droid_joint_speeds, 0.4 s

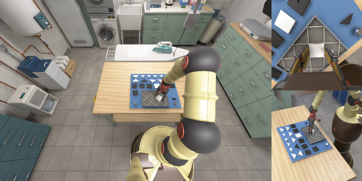R joints 7 13 42 102 0 23 38, 490 -55 932, 0 0 -100, -71 -71 0, 57. Torso joints 330. Base. Camera 45 192 1806, 51 0 -86, 0 -100 0

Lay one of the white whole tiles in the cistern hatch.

[-0.01, 0.00, 0.00, 0.00, -0.05, 0.01, 0.06, 0.45, 0.000, 0.000, 0.000, 0.000]
